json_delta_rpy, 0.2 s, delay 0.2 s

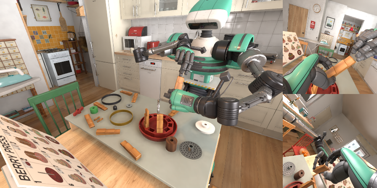R 457 89 411, 58 11 -81, 60 61 51, 32, tips 15 23 125, 24 70 126, 7 70 126, -10 40 66, -21 39 60. L 530 107 325, -61 -61 -51, -55 78 -29, 23, tips 15 -26 125, 24 -64 125, 6 -64 125, -10 -43 56, -22 -42 51. Base. Camera 978 359 595, -62 -64 -45, -71 71 -3

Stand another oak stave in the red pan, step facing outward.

{"right": {"position": {"x": 4.9, "y": 1.2, "z": -7.6}, "rotation": {"roll": 0.0, "pitch": 0.2, "yaw": -0.1}, "grip": 0.16, "thumb": {"thumb_x": 0.1, "thumb_y": 2.8, "thumb_z": 0.0}, "index": {"index_x": 0.0, "index_y": -3.9, "index_z": 0.0}, "middle": {"middle_x": 0.0, "middle_y": -3.5, "middle_z": 0.0}}, "left": {"grip": 0.09, "thumb": {"thumb_x": 0.1, "thumb_y": -3.0, "thumb_z": -0.5}, "index": {"index_x": -0.2, "index_y": 1.2, "index_z": -0.1}}}
